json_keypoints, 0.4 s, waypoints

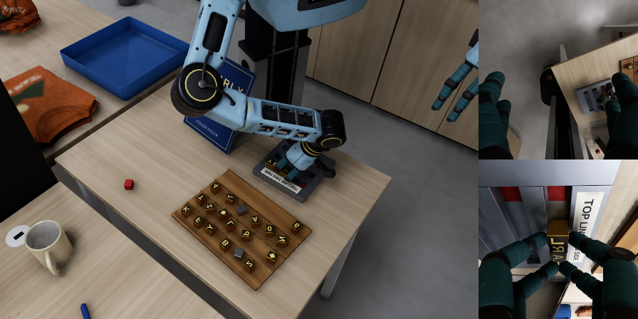R 278 -194 45, -38 -16 -91, 39 -92 0, 20, tips 19 -18 131, 19 17 131, -19 8 127, -19 -7 128. L 510 38 361, 0 0 -100, 0 -100 0, 112, tips 19 66 131, 19 -66 131, -19 -66 131, -19 66 131. Base. Camera 811 -626 836, -59 32 -75, 47 88 0
{"right": {"points": [324.2, -175.0, 154.2, 270.4, -175.9, 45.1, 285.7, -212.4, 45.0], "thumb": [18.6, -18.3, 130.6], "index": [18.6, 17.4, 130.9], "middle": [-18.6, 8.0, 127.4], "ring": [-18.6, -6.9, 127.6]}, "left": {"points": [510.7, 38.1, 480.5, 510.5, -27.6, 360.5, 510.5, 104.1, 360.6], "thumb": [18.6, 66.1, 131.0], "index": [18.6, -66.1, 131.0], "middle": [-18.6, -66.1, 131.0], "ring": [-18.6, 66.2, 131.0]}, "base": [0.0, 0.0, 0.000]}

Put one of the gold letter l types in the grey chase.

{"right": {"points": [324.3, -175.3, 153.2, 268.9, -172.8, 44.2, 287.0, -215.9, 44.1], "thumb": [18.6, -19.2, 129.5], "index": [18.6, 23.3, 131.5], "middle": [-18.6, 10.5, 127.2], "ring": [-18.6, -10.2, 127.6]}, "left": {"points": [510.9, 37.8, 480.5, 510.7, -27.9, 360.4, 510.6, 103.8, 360.6]}, "base": [0.0, 0.1, 0.000]}
